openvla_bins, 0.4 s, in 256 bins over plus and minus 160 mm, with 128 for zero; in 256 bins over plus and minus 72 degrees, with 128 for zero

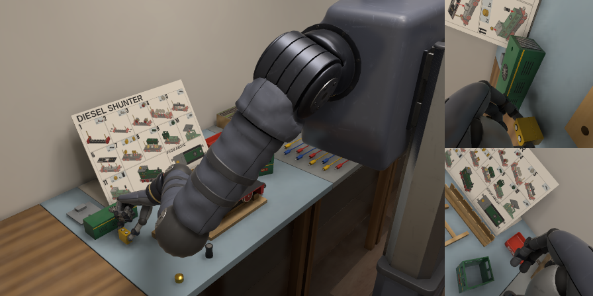R 181 -152 1352, 0 88 48, -93 -17 32, 32, tips 15 23 124, 24 70 125, 6 70 125, -10 40 66, -21 39 60. L -254 220 1139, -41 91 1, 72 33 -60, 17, tips 15 -24 124, 15 -68 125, 6 -44 67, -10 -40 59, -21 -40 53. Base. Camera 774, 0 -88 -48

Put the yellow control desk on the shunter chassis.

128 128 128 128 128 128 84 128 128 128 128 128 128 128 128 128 128 128 128 128 128 128 154 96 136 126 125 123 6 128 128 128 128 128 128 128 127 127 127 127 128 128 128 127 128 128 128
